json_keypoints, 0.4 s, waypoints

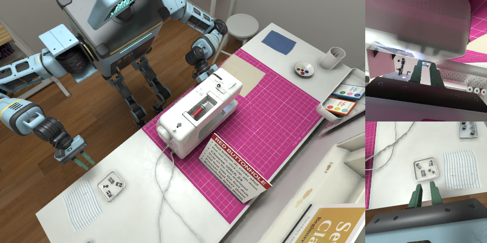R 407 -474 106, 65 2 -76, 4 -100 1, 21. L 530 193 103, 87 0 -49, 0 100 0, 20. Base. Camera 813 -280 896, -33 26 -91, 67 74 -3
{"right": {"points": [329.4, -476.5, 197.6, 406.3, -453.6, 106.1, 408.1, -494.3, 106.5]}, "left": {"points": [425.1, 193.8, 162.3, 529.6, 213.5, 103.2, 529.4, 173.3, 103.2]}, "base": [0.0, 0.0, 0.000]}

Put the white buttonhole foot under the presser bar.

{"right": {"points": [329.1, -476.6, 197.7, 406.0, -453.6, 106.3, 407.9, -494.3, 106.6]}, "left": {"points": [426.5, 162.5, 159.1, 530.8, 173.7, 100.1, 531.0, 153.4, 100.0]}, "base": [0.2, 0.0, 0.000]}
